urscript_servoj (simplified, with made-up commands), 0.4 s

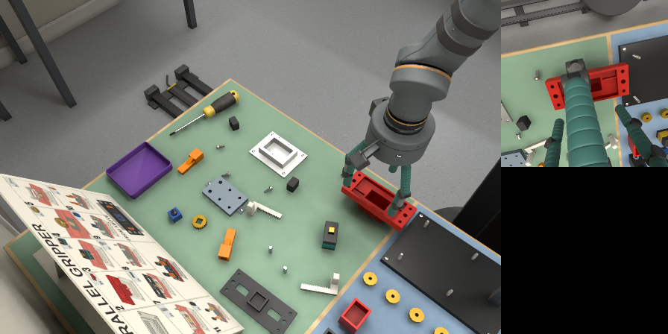R joints 9 52 31 130 -4 21 82, 356 -275 87, 1 0 -100, -52 85 0, 102. Torso joints 749. Base. Camera 840 -129 809, -40 -41 -82, -69 73 -3
servoj([0.1566, 0.9058, 0.5496, 2.2739, -0.0756, 0.3635, 1.4264])
rq_move(53)
set_torso([0.749])
set_base([0.000, 0.000, 0.0000])

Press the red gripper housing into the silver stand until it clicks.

servoj([0.1307, 0.8996, 0.6820, 2.2129, -0.0983, 0.2832, 1.5157])
